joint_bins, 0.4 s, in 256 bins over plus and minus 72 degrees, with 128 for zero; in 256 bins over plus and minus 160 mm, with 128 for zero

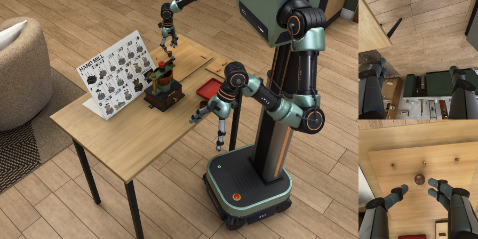R joints -18 53 66 62 -59 133, 271 -620 85, -1 0 -100, -91 -41 1, 40, tips 0 -29 145, 12 28 147, -12 28 146. L joints 7 36 132 30 -108 -58, 470 332 411, 44 8 -89, -18 98 0, 126, tips 0 75 145, 12 -74 147, -12 -74 147. Torso joints 920. Base. Camera 848 1096 1382, -24 -64 -73, -93 36 -2

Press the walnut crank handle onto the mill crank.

130 127 126 128 128 128 81 128 128 128 128 128 128 128 128 128 128 128 128 128 128 128 255 128 128 128 128 128 128 128 128 128 128 128 128 128
